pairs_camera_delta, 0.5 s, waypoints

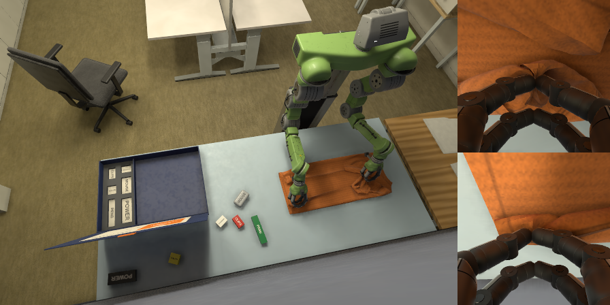R 395 295 1427, 8 85 52, 98 -15 10, 0, tips 18 -8 144, 18 6 144, -18 5 143, -18 -4 143. L 832 152 1488, 5 72 69, 98 -16 10, 0, tips 19 8 145, 18 -6 144, -18 -4 143, -18 5 143. Base. Camera 1459, 2 -42 -91

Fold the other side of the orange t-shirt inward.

R: position x=-2 y=+2 z=+18 rotation rx=-0.9 ry=+0.1 rz=-0.1 thumb thumb_x=+0 thumb_y=+24 thumb_z=-14 index index_x=+0 index_y=-33 index_z=-23 middle middle_x=+0 middle_y=-32 middle_z=-22 ring ring_x=+0 ring_y=+31 ring_z=-22 | L: position x=-2 y=+5 z=+34 rotation rx=-0.3 ry=+0.0 rz=+0.0 thumb thumb_x=+0 thumb_y=-25 thumb_z=-16 index index_x=+0 index_y=+35 index_z=-25 middle middle_x=+0 middle_y=+33 middle_z=-23 ring ring_x=+0 ring_y=-33 ring_z=-24 | base forward=+0 left=+0 turn_left=+0.0
